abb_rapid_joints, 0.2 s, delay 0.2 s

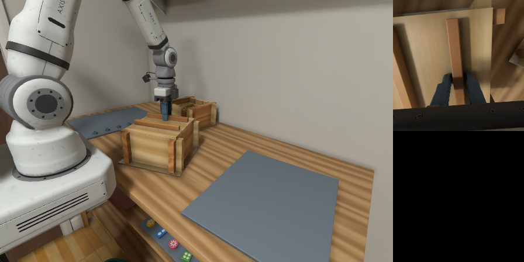R joints -6 19 127 0 34 71, 462 44 151, 0 0 -100, 90 43 0, 26. Torso joints 546. Base. Camera -15 -554 413, 68 62 -39, 68 -73 2
MoveAbsJ [-6.2,19.2,127.0,-0.1,33.7,70.9], vmax, fine, tool0;
g_MoveTo 25.5;
Set_torso [546.0];
Set_base [0.0,0.0,0.0];

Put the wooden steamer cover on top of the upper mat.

MoveAbsJ [-6.1,13.1,124.5,-0.1,42.5,70.8], vmax, fine, tool0;
g_MoveTo 65.5;
